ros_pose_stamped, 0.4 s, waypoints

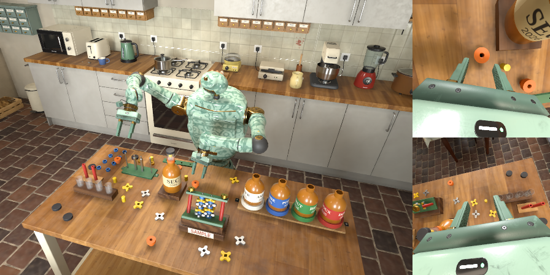R 611 -349 362, 68 0 -73, 1 -100 1, 54. L 467 -8 76, 36 -11 -92, -27 -96 1, 54. Base. Camera 1619 345 1106, -81 -22 -54, -27 96 2
right_pose: {position: {x: 0.6114, y: -0.3489, z: 0.3623}, orientation: {x: 0.930, y: 0.009, z: 0.368, w: 0.004}}
right_gripper: {position: 0.0537}
left_pose: {position: {x: 0.4672, y: -0.0083, z: 0.0761}, orientation: {x: 0.971, y: -0.135, z: 0.192, w: 0.031}}
left_gripper: {position: 0.0541}
base: {forward: 0.0000, left: 0.0000, turn_left: 0.000}

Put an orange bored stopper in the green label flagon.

right_pose: {position: {x: 0.6110, y: -0.3492, z: 0.3616}, orientation: {x: 0.931, y: 0.012, z: 0.365, w: 0.003}}
left_pose: {position: {x: 0.4905, y: -0.0173, z: 0.0511}, orientation: {x: 0.972, y: -0.136, z: 0.191, w: 0.031}}
left_gripper: {position: 0.0571}
base: {forward: 0.0001, left: -0.0001, turn_left: 0.000}
